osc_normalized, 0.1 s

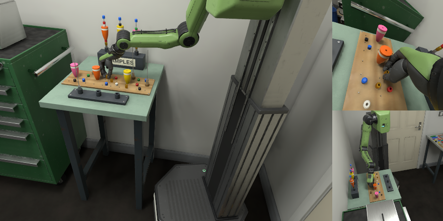R 491 -349 17, 3 11 -99, 74 -67 -5, 7, tips 15 36 125, 24 57 125, 6 59 125, -10 40 62. Base. Camera 360 676 548, -14 -80 -59, -99 13 7

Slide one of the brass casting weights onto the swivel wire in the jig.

[-0.020, 0.025, 0.064, 0.005, -0.006, 0.000, 1.00, 0.000, 0.000, 0.000, 0.000, 0.000, 0.000, 0.000, 0.000, 0.000, 0.000, 0.000, 0.000, 0.000, 0.000, 0.000]
